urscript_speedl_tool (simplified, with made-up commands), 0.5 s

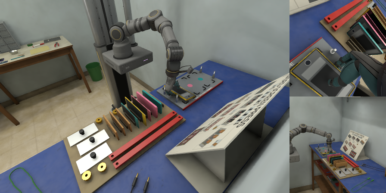R 123 475 580, 42 85 31, -70 52 -49, 27, tips 9 8 104, 20 48 107, 5 47 106. Base. Camera 1288, -6 64 76, 100 9 0

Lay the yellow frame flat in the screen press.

speedl(in_tool([-0.001, 0.010, 0.000, -0.43, 0.13, -0.05]), a=5)
rq_move(171)
set_thumb([0.000, 0.000, 0.000])
set_index([0.000, 0.000, 0.000])
set_middle([0.000, 0.000, 0.000])
set_base([0.000, 0.000, 0.000])
